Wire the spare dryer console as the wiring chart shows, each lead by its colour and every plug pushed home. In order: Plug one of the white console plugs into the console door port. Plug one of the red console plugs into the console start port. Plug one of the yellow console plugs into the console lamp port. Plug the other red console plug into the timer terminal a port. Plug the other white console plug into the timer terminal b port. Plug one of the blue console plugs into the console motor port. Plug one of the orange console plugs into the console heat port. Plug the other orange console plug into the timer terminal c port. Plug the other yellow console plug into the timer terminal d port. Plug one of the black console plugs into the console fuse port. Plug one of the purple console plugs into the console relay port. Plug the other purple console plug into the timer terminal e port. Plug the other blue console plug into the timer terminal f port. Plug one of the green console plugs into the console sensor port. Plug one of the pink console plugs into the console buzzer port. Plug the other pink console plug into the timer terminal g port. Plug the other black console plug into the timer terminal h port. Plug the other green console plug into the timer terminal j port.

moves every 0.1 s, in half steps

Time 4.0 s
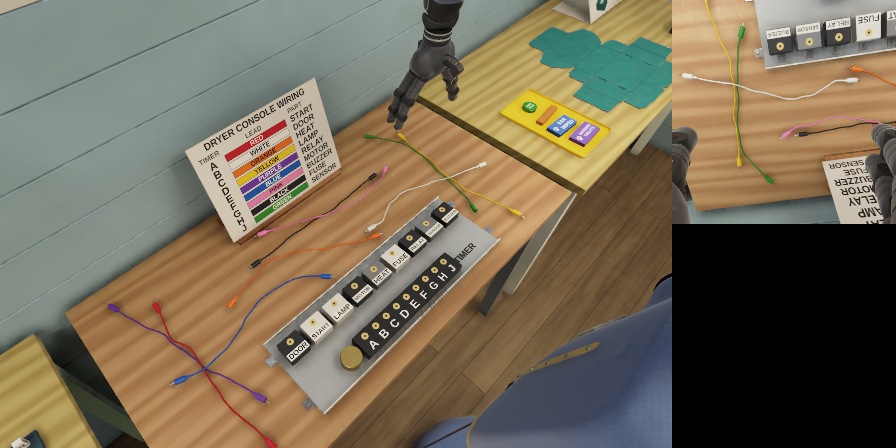C554 R551679473500600499415500447152t500408677i515590678m485590678e655570444

R499498496
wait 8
R500496498t500501500i500499500m500499500
R500492498t500509500i500491500m500491500
R499490496t500512500i500488500m500488500
Rt500511499i500489499m500489499
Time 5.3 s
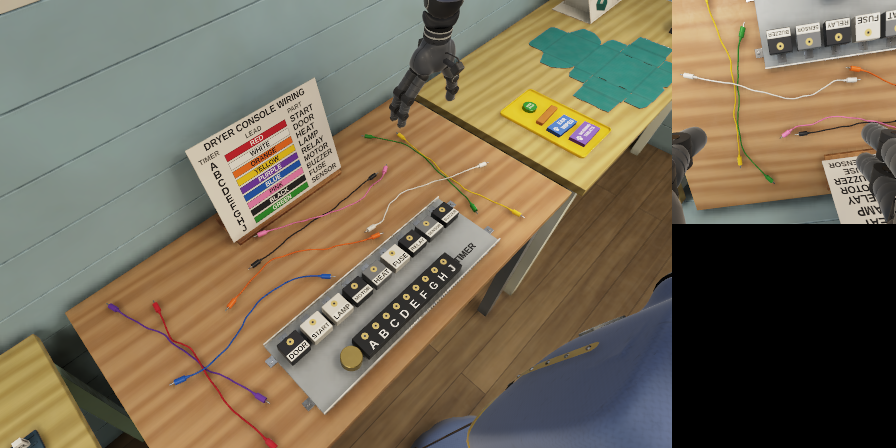C554 R551678473500600499415500447138t500419677i515579679m485579679e655569443

R499494496t500508499i500490499m500490499
Rt500506500i500489500m500489500
Rt500506500i500488500m500488500
Rt500506500i500488500m500488500
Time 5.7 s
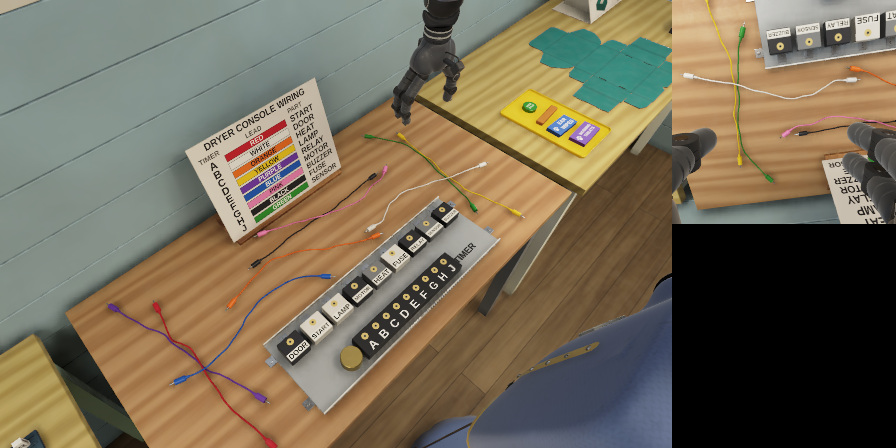C554 R551678473500600499415500447116t500427677i515566678m485566678e655569443

Rt500507500i500488500m500488500
R499496494t500508500i500488500m500488500
Rt500509500i500488500m500488500
R499496494t500509500i500488497m500488497
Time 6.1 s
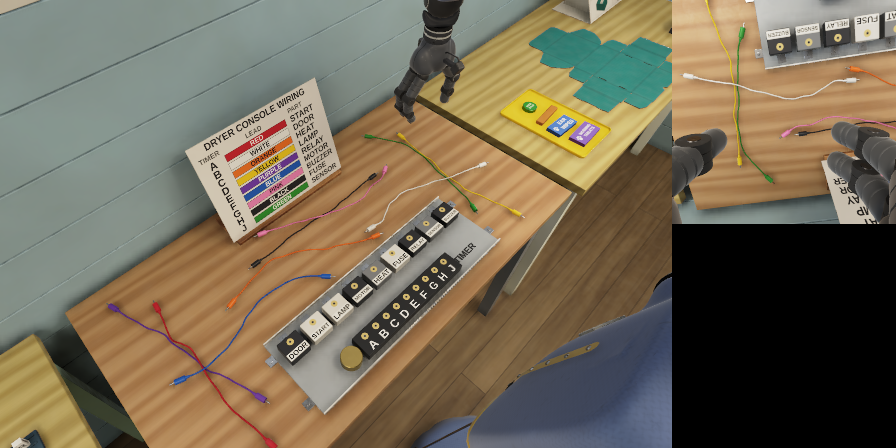C554 R551678473500600499415500447091t500437677i515551678m485551678e655569443

Rt500509500i500488491m500488491
Rt500510500i500487485m500487485
Rt500510500i500488486m500488486
R499494496t500511495i500496492m500496492
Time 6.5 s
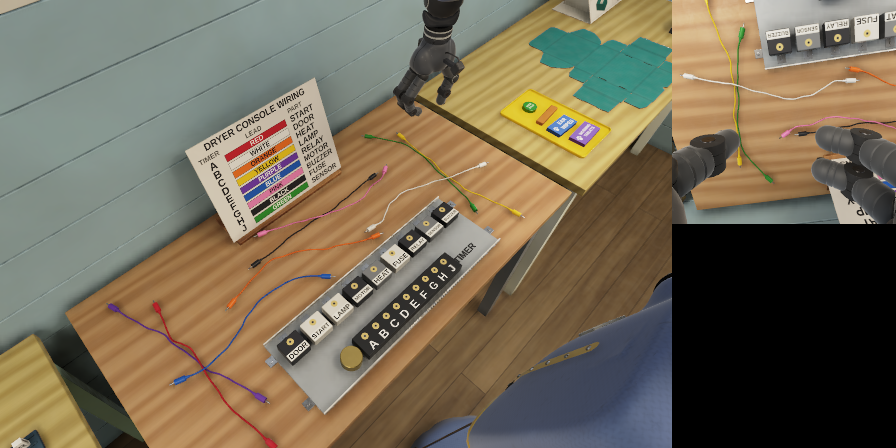C554 R551678473500600499415500447062t500449677i515534662m485534662e655569443

R499490496t500512489i500497496m500497496e498496502
R499480496t500512485i500497499m500497499e498486502
R499470496t500512487e499478504
R499462496t500505498i500498499m500498499e499470504
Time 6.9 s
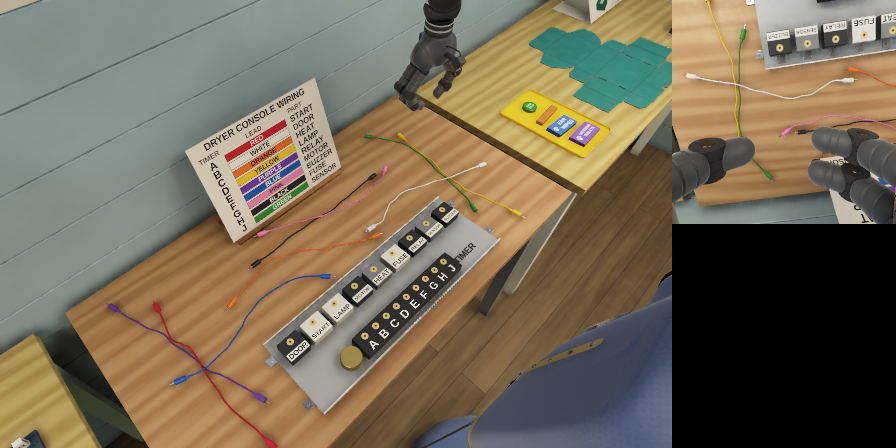C554 R551673472500600499415500447043t500466660i515531660m485531660e655566443

R500454498t500496503i500499500m500499500e498462502
R500446498t500499498e498458500
R499444496t500502495e498458500
R499450496t500505496e498462502
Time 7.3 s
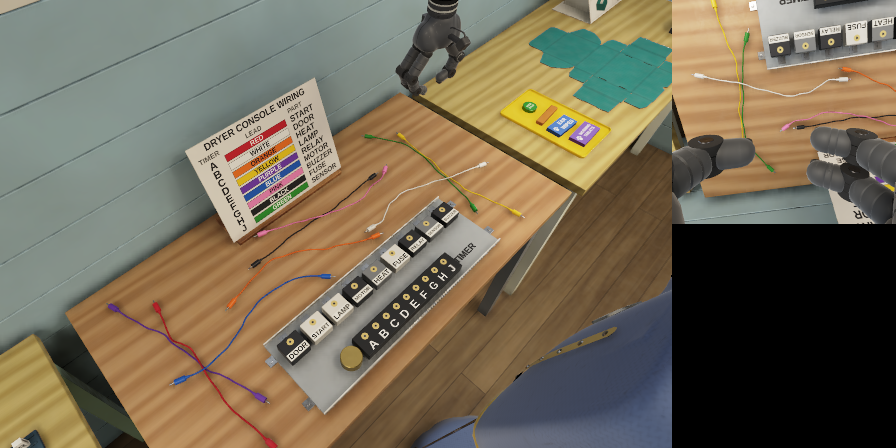C554 R551662473500600500415500447042t500465659i515530660m485530660e655556443

R499456496t500502499i500497499m500497499e497464505
R499458496t500507497i500494498m500494498e497464505
R499458496t500501500i500501500m500501500e499462504
R499456496e499462504
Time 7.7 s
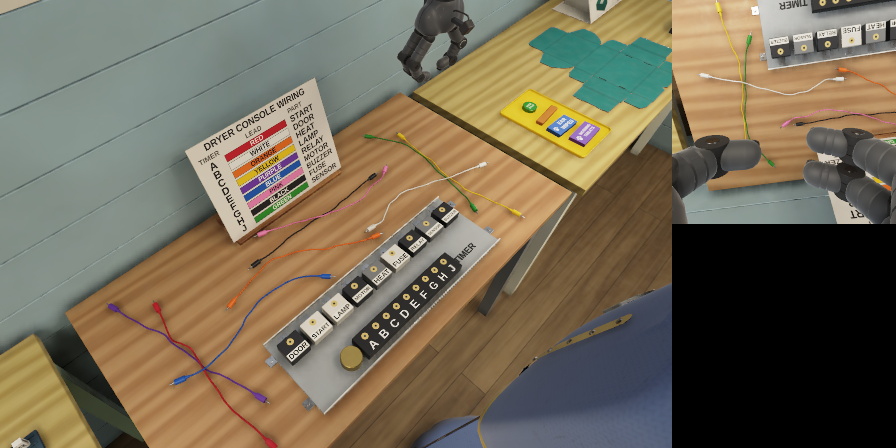C554 R551654473500600499415500447036t500470658i515528659m485528659e655547443

R499454496e498460502
R499452496e498462502
R499454496e498464502
R499458496e499466504
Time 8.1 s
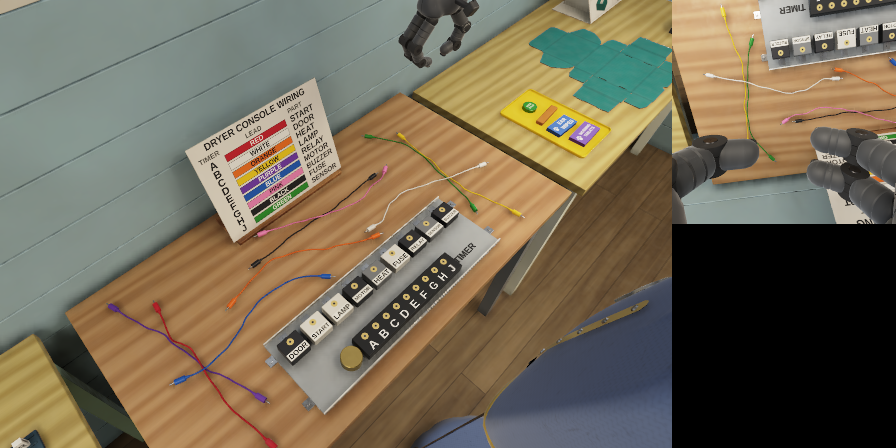C554 R551644473500600499415500447040t500468659i515531660m485531660e655538443

R499460496e497466505
R499458496e497464505
R499454496e498462502
R499456496e499464504
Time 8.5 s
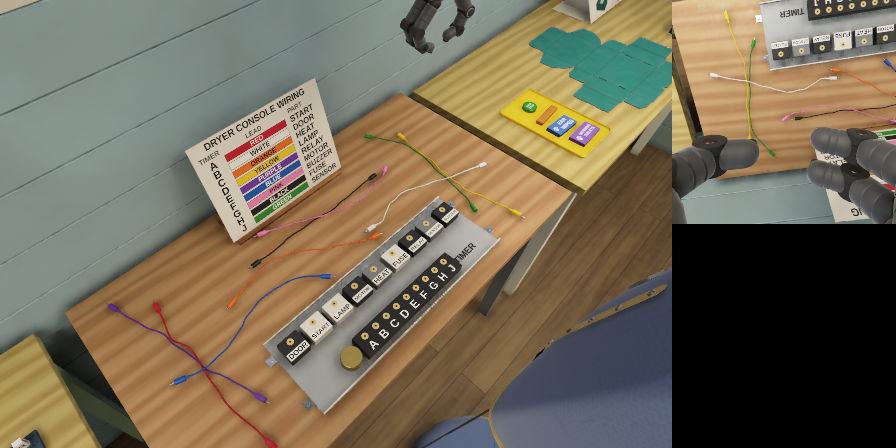C554 R551636473500600499415500447040t500468659i515531660m485531660e655529443

R499456496e499464504
R499454496e498462502
R499456496e498464502
R499458496e497466505
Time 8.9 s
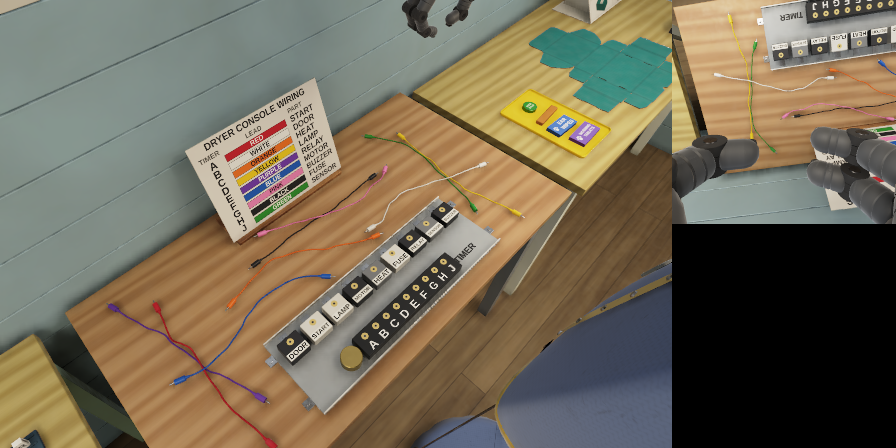C554 R551627473500600499415500447040t500468659i515531660m485531660e655520443

R499458496e497464505
R499456496e499462504
R499460496e499464504
R499468496e497468507
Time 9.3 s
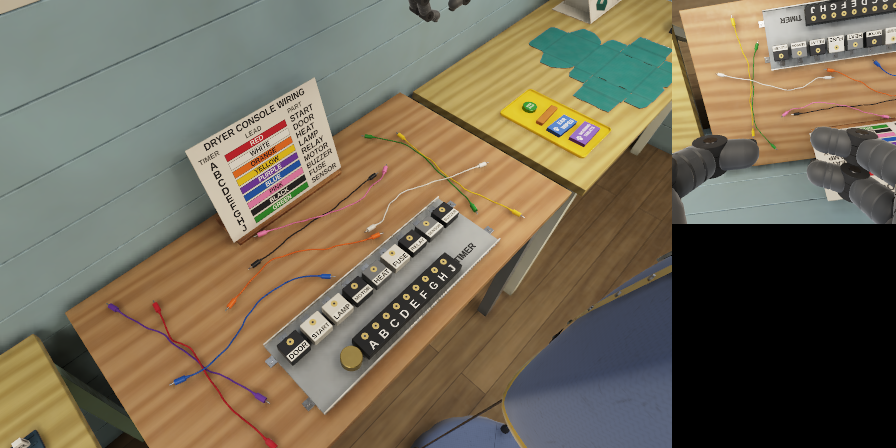C554 R551619473500600499415500447040t500468659i515531660m485531660e655511443

R499478496e497480507
R499486496
R499494496
hold
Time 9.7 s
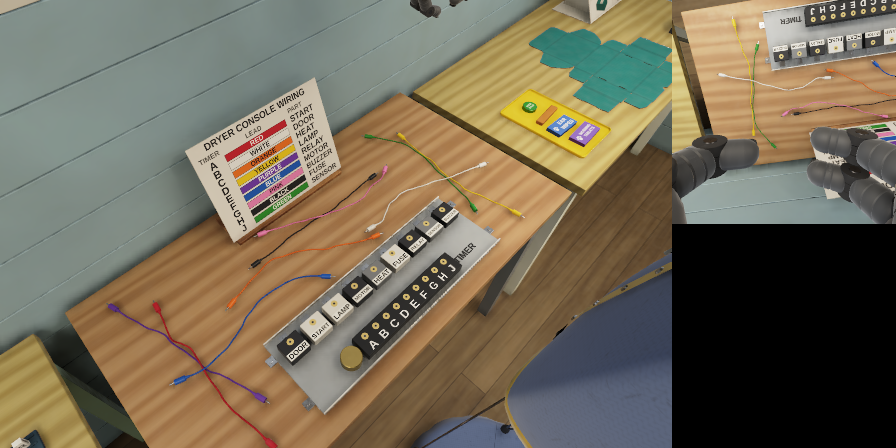C554 R551617473500600499415500447040t500468659i515531660m485531660e655508443

hold
hold
B500502506
B500506518
B499511533
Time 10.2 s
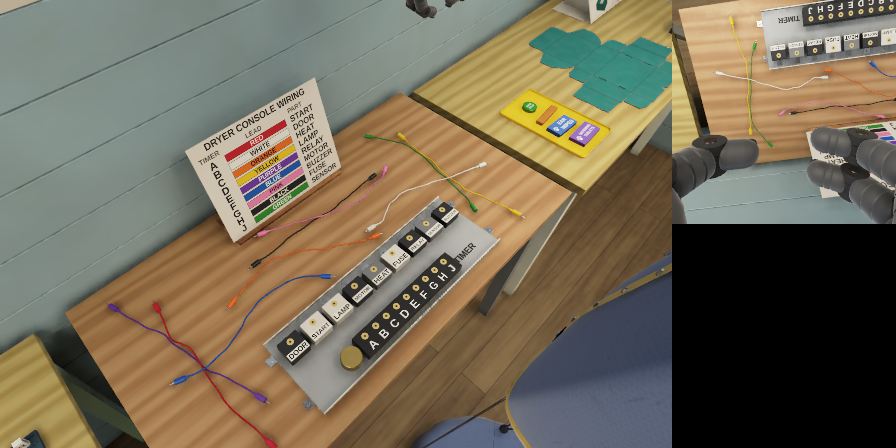C554 R547617471500600499416500445040t500468659i515531660m485531660e651508444

B498516547
B498521558
B498524566
B498525572
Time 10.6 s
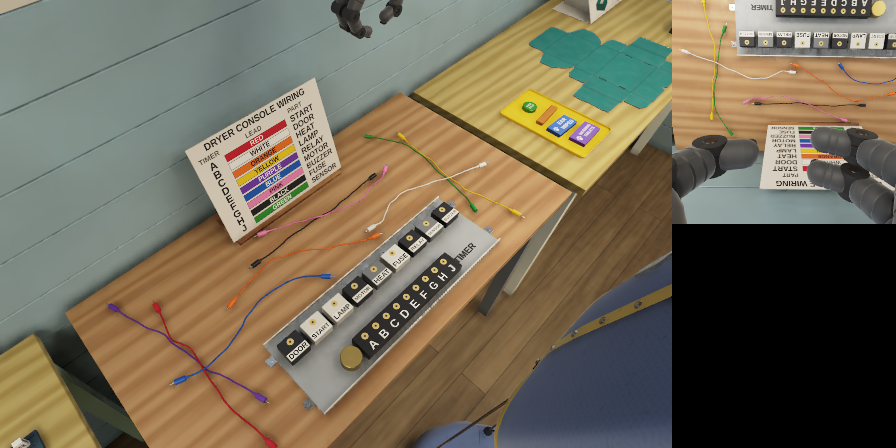C554 R509617452500600499427500432040t500468659i515531660m485531660e617508442

B497525574
B497525572
B498523567
B498520558
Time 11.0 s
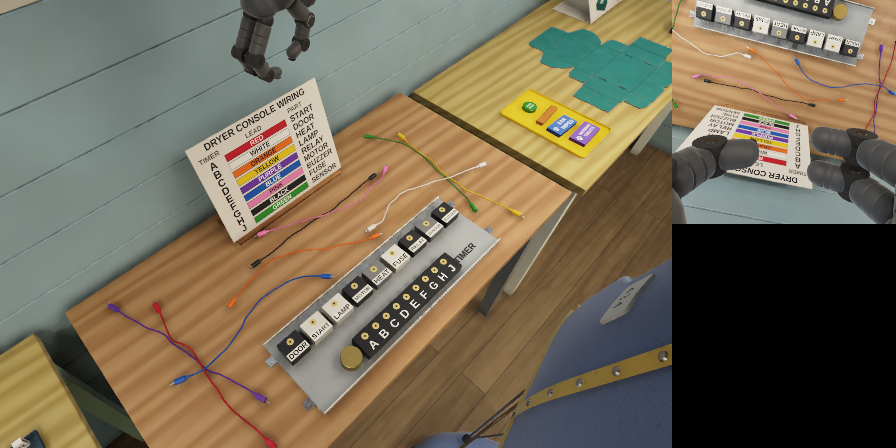C554 R469617419501600500442500418040t500468659i515531660m485531660e577508433

B499516546
B499511533
B500506518
hold
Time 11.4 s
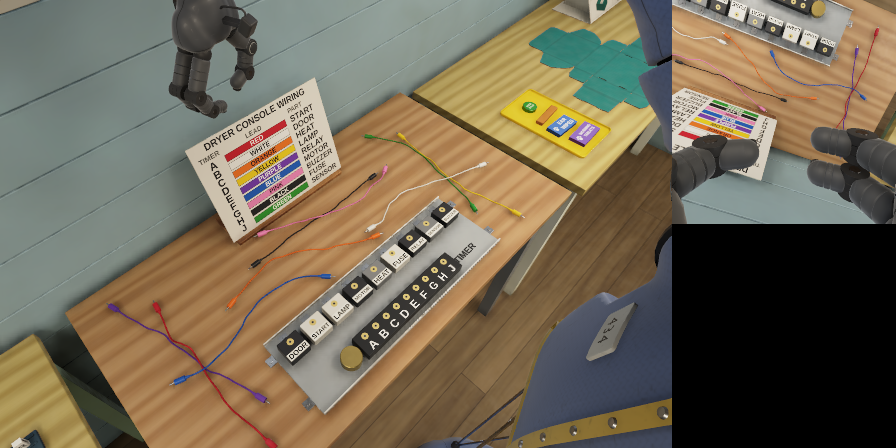C554 R451617401501600500451501413040t500468659i515531660m485531660e557508425

hold
hold
hold
hold
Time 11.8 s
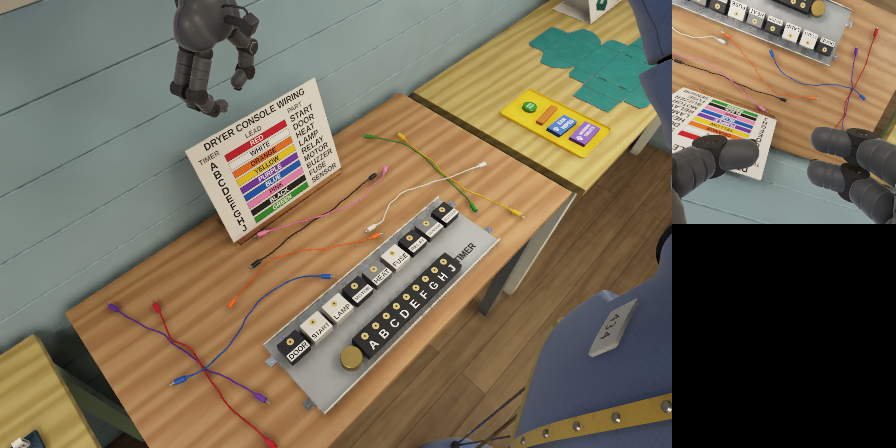C554 R452617401500600500451500413040t500468659i515531660m485531660e557508425

hold
hold
hold
R506500499
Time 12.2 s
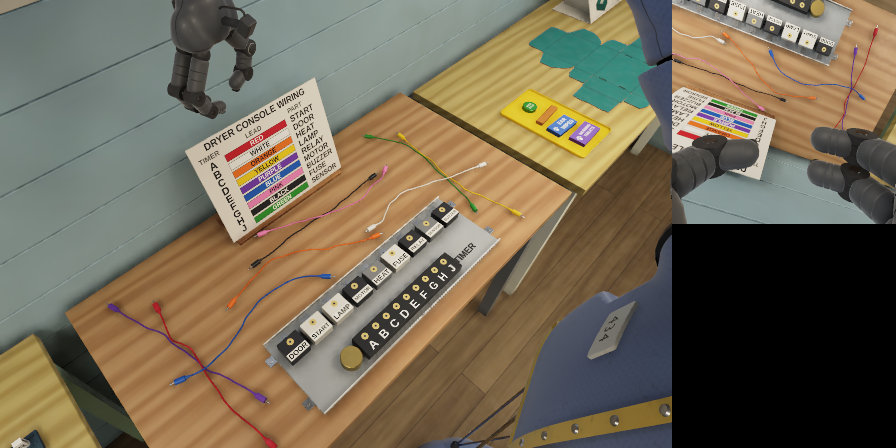C554 R451617401501600500451500413040t500468659i515531660m485531660e557508425

R520510506500502500500
R536522517500504500500
R557536531500510500500
R576548542502516500500e559534549
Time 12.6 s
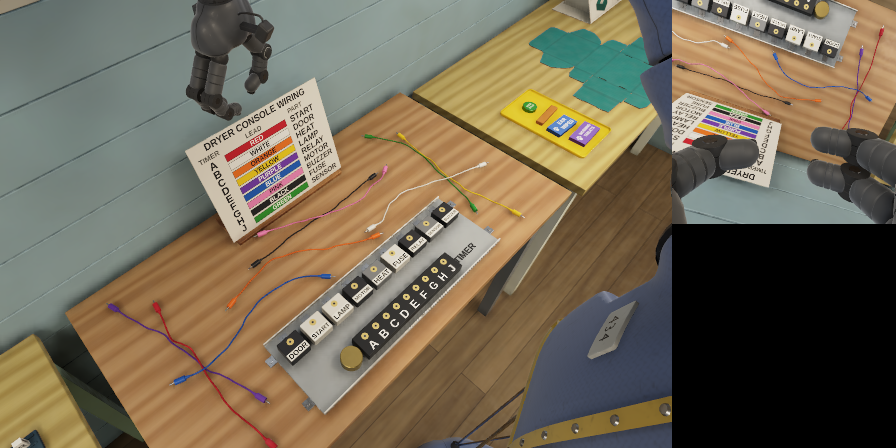C554 R458622405501600500448500415040t500468659i515531660m485531660e563512431

R589556547502522500500e570538553
R594560550500526500500e576544554
R594562550500528498500
R594562550502530498500
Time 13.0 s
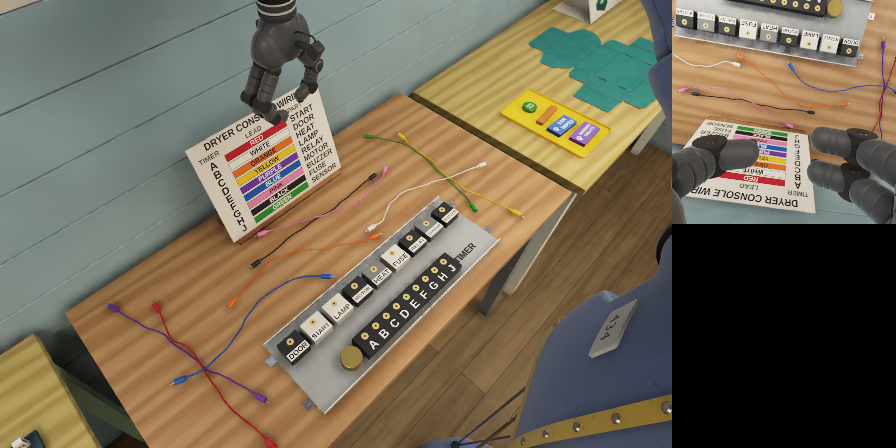C554 R478635417501600500433500426040t500468659i515531660m485531660e580520442

R592562551502532500500
R592562553502534500500e582556542
R594564552502536498500e583554536
R592562551502538498500e582558532
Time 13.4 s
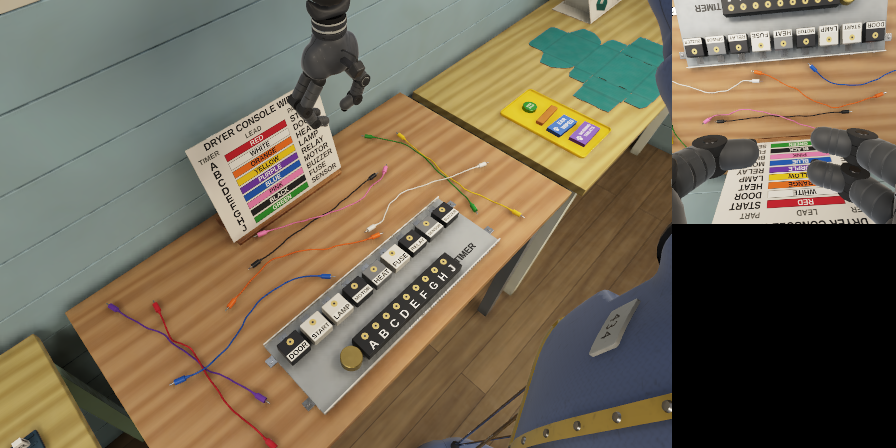C554 R497649428501600500417501445040t500468659i515531660m485531660e598532451

R592562553502538500500e586564529
R592562553504540499500e585564526
R590562553504542499500e586566521
R590562553502542500500e589570516
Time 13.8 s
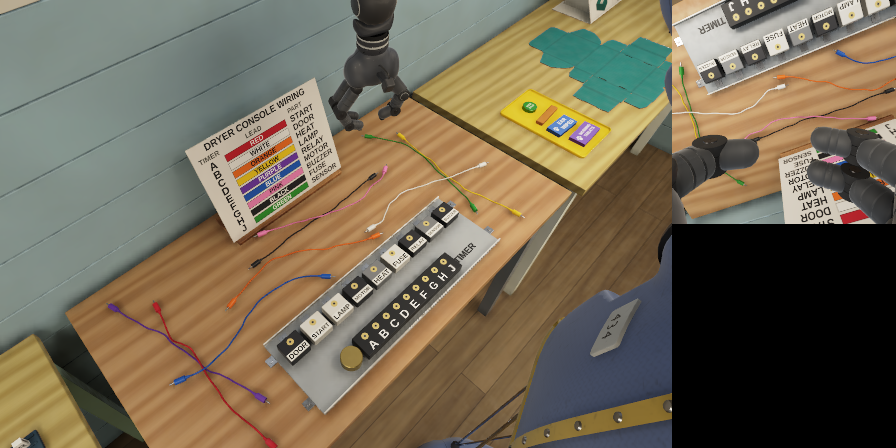C554 R517663441502600501404502472040t500468659i515531660m485531660e617545457

R591562555502542500500e590572512
R593562555504542499500e587572507
R593564555504542499500e590574502
R591562555504544499500
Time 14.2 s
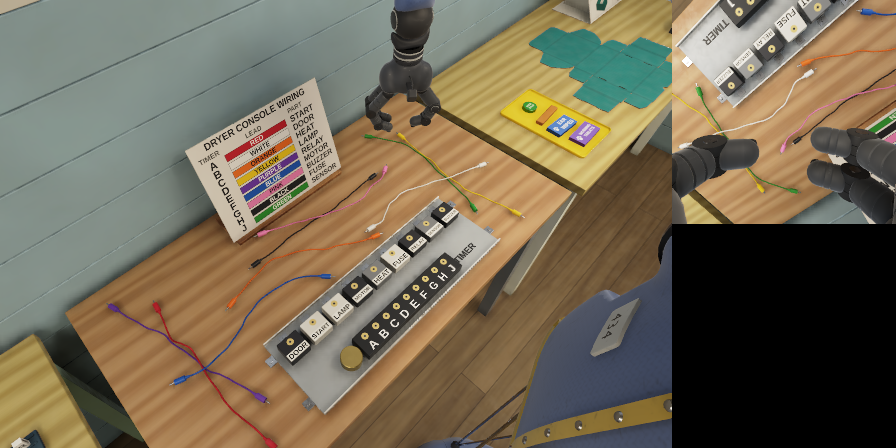C554 R537677453502600502400502503040t500468659i515531660m485531660e637560458

R591562555504544499500
R591564555504542499500
R591564557504542499500
R592562559504542499500
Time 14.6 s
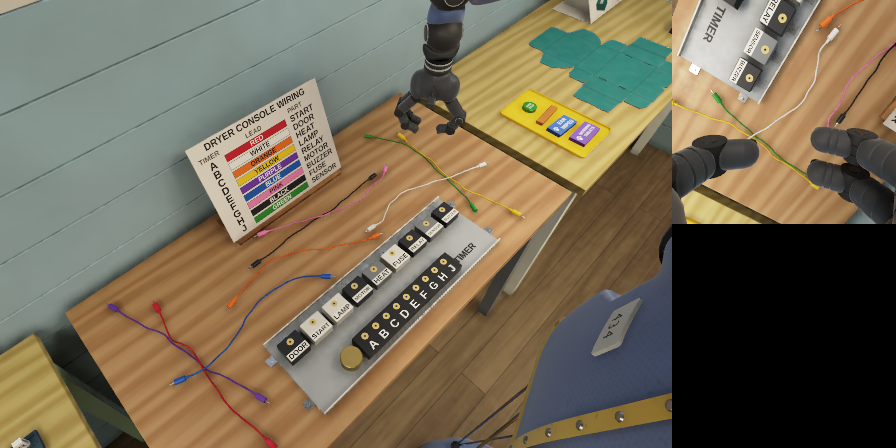C554 R556692466503600502406502534040t500468659i515531660m485531660e657578456

R592560559504540499500
R592560559504540499500
R592562559506540499500
R592562561506538499500e562566465
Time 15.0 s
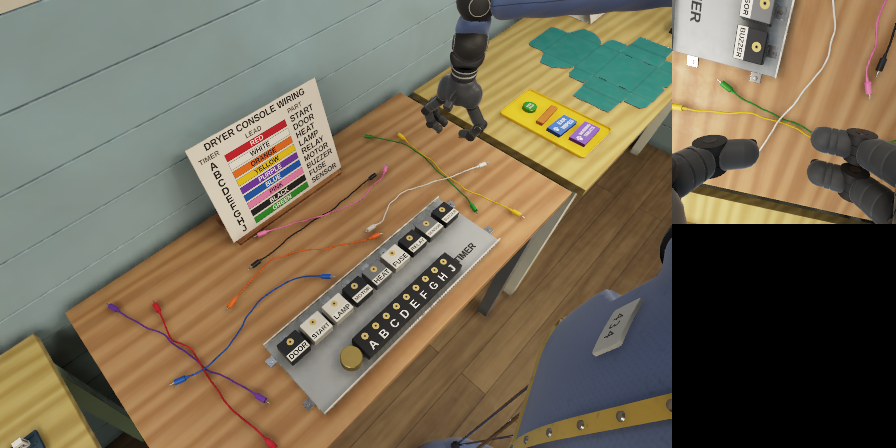C554 R576706479504600503421502561040t500468659i515531660m485531660e672593450

R594562560504536501500e560568463
R592562559504534501500e552560465
R591568557504532499500e539544472
R581574555506528499500e523522483
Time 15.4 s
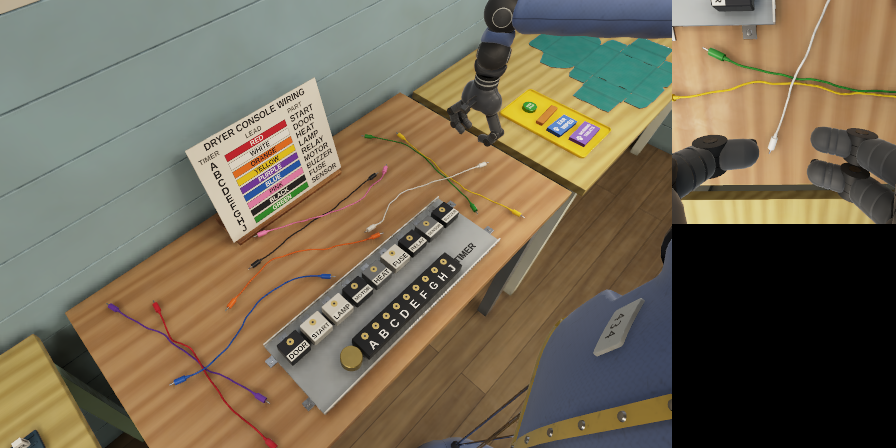C554 R595721491505600503439501579040t500468659i515531660m485531660e684606442

R559574541506524499500e504488499
R538570525504518499500e486464513
R524566518504514501500e472458522
R517566513504514501500
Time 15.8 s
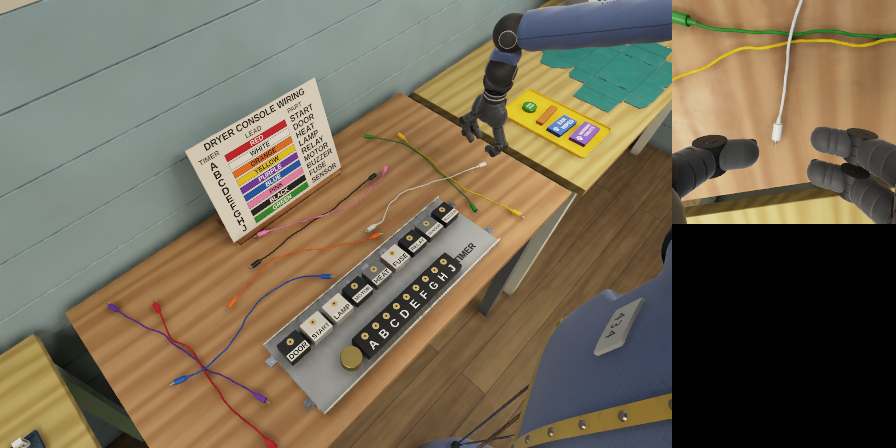C554 R605737498506600504451500587040t500468659i515531660m485531660e682602444

R510564508502512502500
R507564507502510502500
R507560503502506502500
R504552501
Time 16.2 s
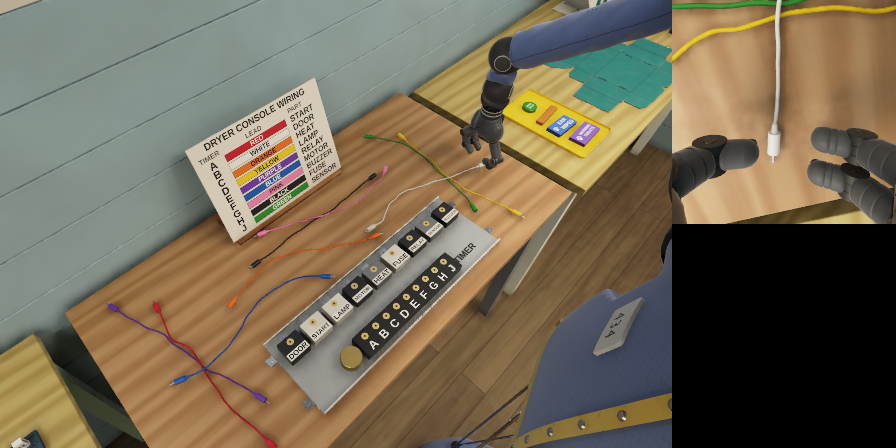C554 R608752500507600504458499591040t500468659i515531660m485531660e672595450

R502532500
hold
hold
hold
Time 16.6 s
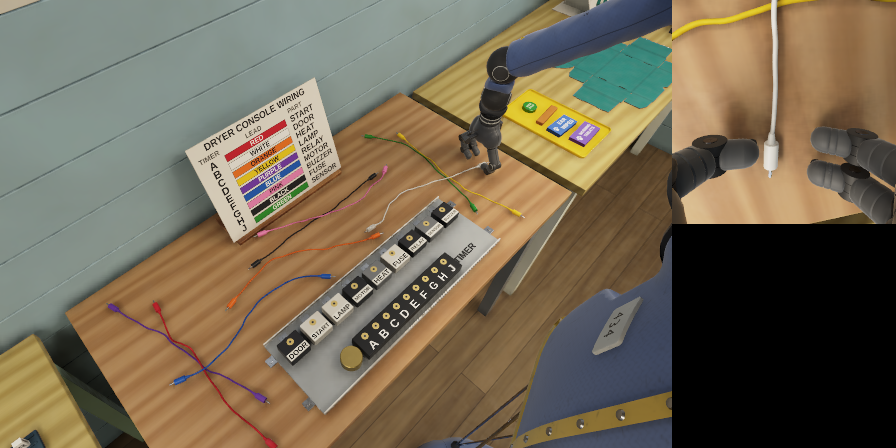C554 R608756501506600505458498591040t500468659i515531660m485531660e669595451

hold
hold
hold
R498496498
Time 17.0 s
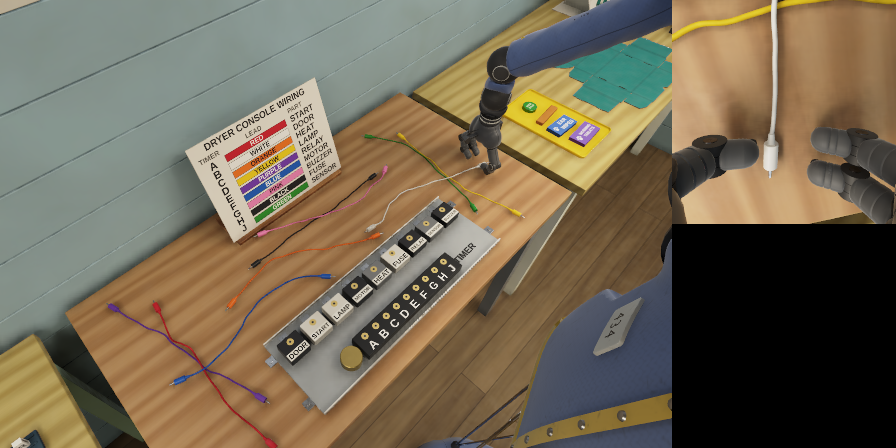C554 R608756501506600505458498591040t500468659i515531660m485531660e669595451

hold
hold
hold
Rt500502500i500499500m500499500
R503498495t500510500i500490500m500490500
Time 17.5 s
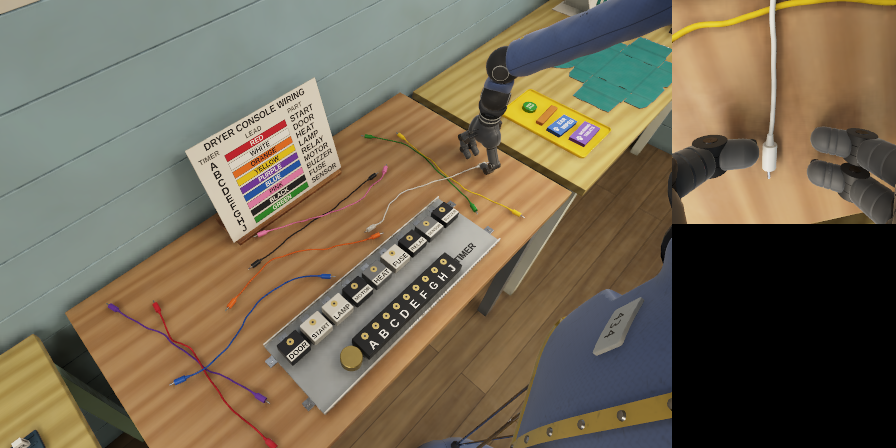C554 R607756501506600505458498591040t500468659i515531660m485531660e668594451

R507500494t500512500i500488500m500488500
R509502494t500503500i500496500m500496500e494504501
R509504494502500500500t500501499i500498499m500498499e494504501
R511504494502498498500t500502498i500498499m500498499e490502502
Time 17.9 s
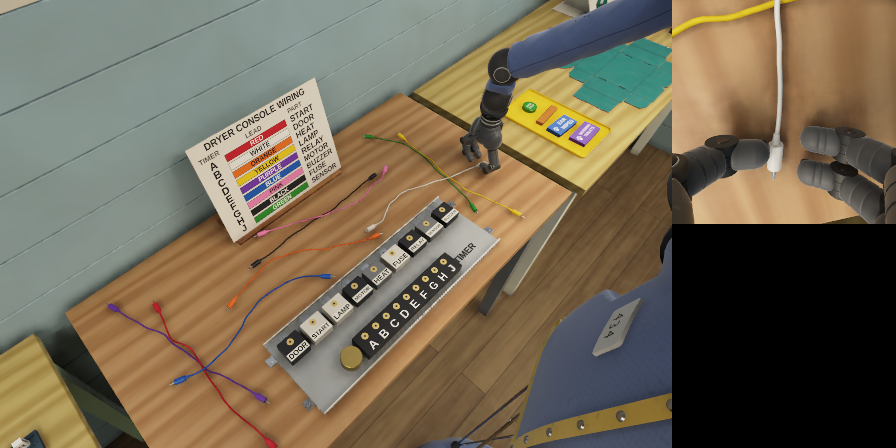C554 R609758500506600505458498591023t500476658i515522660m485522660e669595451

R511504494i500497499m500497499
R509504494t500503501i500496501m500496501
R507504494502500500500t500501500i500498500m500498500
R509504494t500507498i500494498m500494498
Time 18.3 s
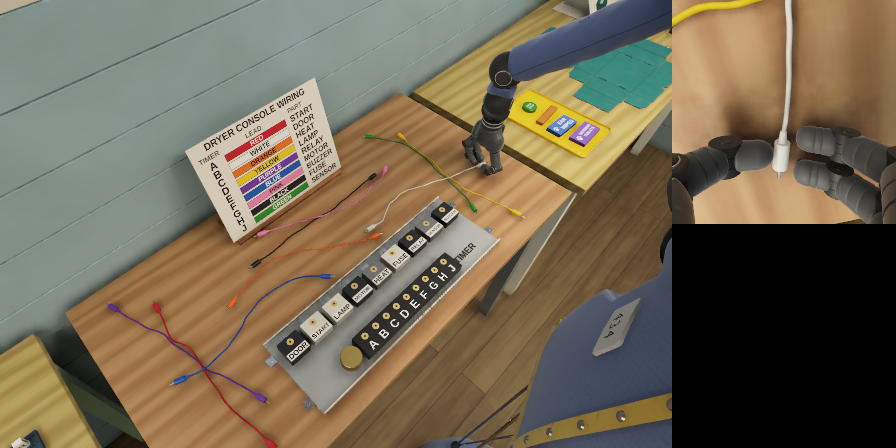C554 R611759499507600506457498590016t500480658i515519660m485519660e669596451

R502496498t500501500i500499500m500499500
Rt500503499i500497500m500496499
Rt500506497i500494498m500494498
Rt500508496i500493497m500493497
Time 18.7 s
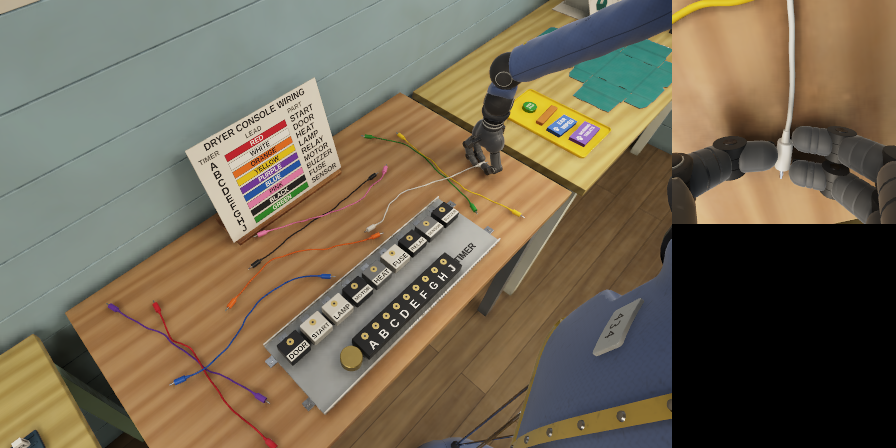C554 R611759500507600506457498590007t500485656i515514658m485514658e669596451

Rt500507497i500493497m500493497
Rt500508497i500493498
Rt500497502i500503502m500503502
Rt500495502i500505502m500505502
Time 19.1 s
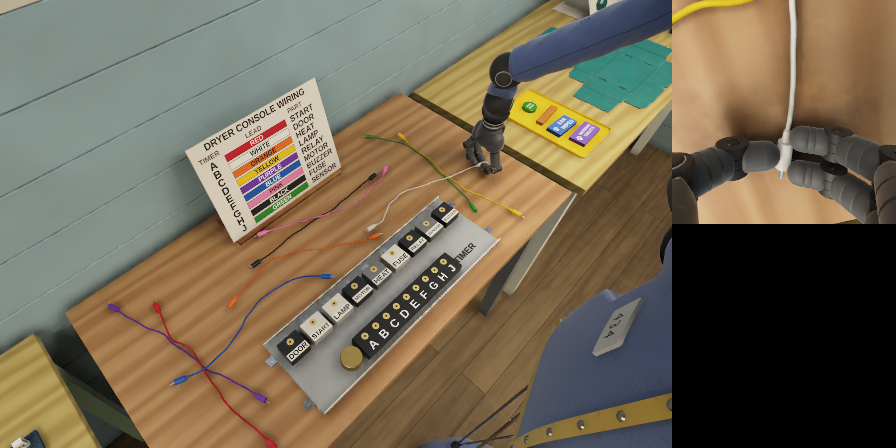C554 R611759500507600506457498590006t500485657i515513659m485514659e670596451

Rt500494503i500506502m500506502
Rt500496501i500504501m500504501
Rt500499500m500501500
Rm500499500
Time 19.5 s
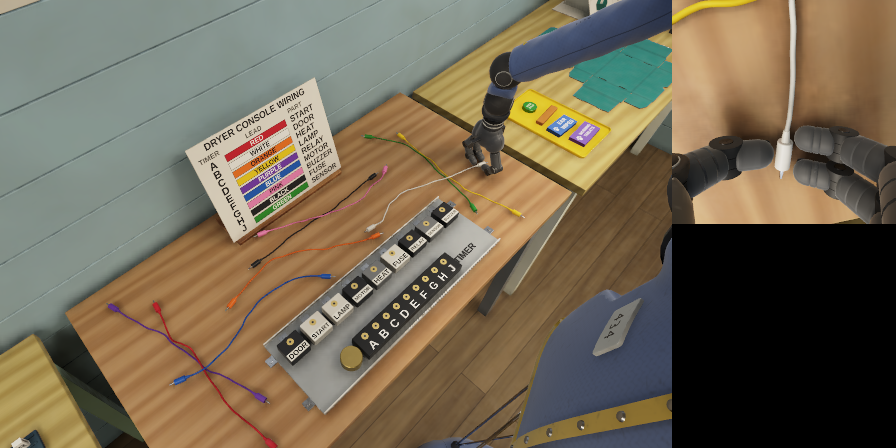C554 R611759500507600506457498590016t500480659i515518660m485519660e670596451

Rt500501500
hold
hold
hold
